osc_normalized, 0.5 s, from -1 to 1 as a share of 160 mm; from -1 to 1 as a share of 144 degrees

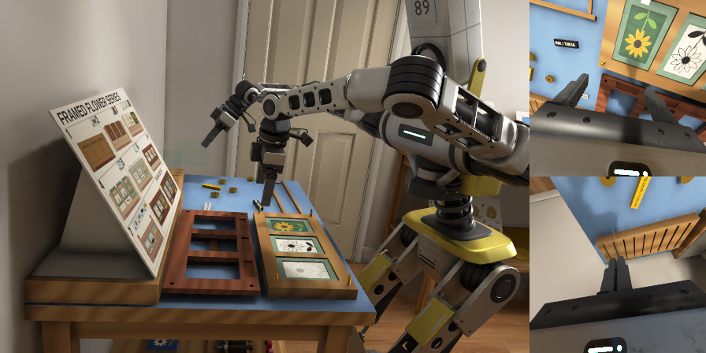R 511 -469 130, 57 -9 -82, 19 98 3, 2. L 452 -84 107, 1 -19 -98, 20 96 -19, 95. Base. Camera 783 739 403, -36 -89 -28, -93 34 10

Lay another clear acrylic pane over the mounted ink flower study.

[-0.205, 0.666, 0.073, 0.110, -0.015, 0.022, 1.00, 0.220, -0.103, 0.186, -0.102, 0.020, 0.023, -0.73, 0.000, 0.000, 0.000]
